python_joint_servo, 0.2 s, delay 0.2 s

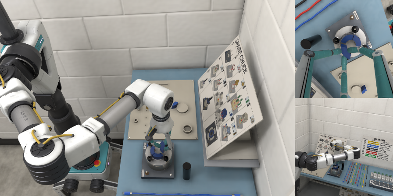R joints 103 56 -107 114 93 -81 -62, 540 -269 120, 0 0 -100, -49 87 0, 14, tips 0 -12 199, 14 8 199, -10 7 199. Torso joints 409. Base. Camera 591 -821 1073, -10 64 -76, 99 5 -9
arm.servo_j([1.790, 0.978, -1.870, 1.989, 1.621, -1.408, -1.091])
arm.gripper.move(0.014)
arm.move_thumb(0.000, -0.012, 0.199)
arm.move_index(0.014, 0.008, 0.199)
arm.move_middle(-0.010, 0.007, 0.199)
torso.move(0.409)
base.move(0.000, 0.000, 0.000)

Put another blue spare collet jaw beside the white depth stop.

arm.servo_j([1.784, 0.979, -1.873, 1.986, 1.612, -1.403, -1.094])
arm.gripper.move(0.000)
arm.move_thumb(0.000, -0.007, 0.197)
arm.move_index(0.004, 0.002, 0.195)
arm.move_middle(-0.001, 0.005, 0.197)
